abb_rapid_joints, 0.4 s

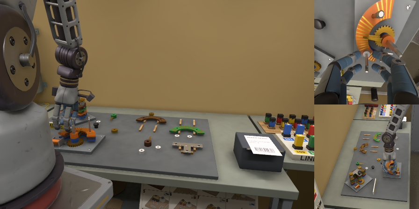R joints -30 39 121 33 22 154, 615 280 76, -9 19 -98, -91 -42 0, 25, tips 19 -20 147, 18 21 147, -18 20 147, -18 -20 147. Torso joints 498. Base. Camera 84 -312 388, 87 38 -31, 40 -92 1
MoveAbsJ [-30.0,39.2,120.7,33.0,22.2,154.3], vmax, fine, tool0;
g_MoveTo 25.2;
Set_thumb [18.8,-20.3,146.7];
Set_index [18.4,21.0,146.7];
Set_middle [-18.4,20.3,146.9];
Set_ring [-18.4,-20.4,146.5];
Set_torso [498.3];
Set_base [0.0,0.0,0.0];

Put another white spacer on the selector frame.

MoveAbsJ [-29.8,32.4,121.1,26.1,27.9,161.7], vmax, fine, tool0;
g_MoveTo 26.9;
Set_thumb [18.8,-21.3,146.7];
Set_index [18.4,21.9,146.7];
Set_middle [-18.4,21.2,146.8];
Set_ring [-18.4,-22.0,146.5];
Set_base [0.0,0.1,0.0];
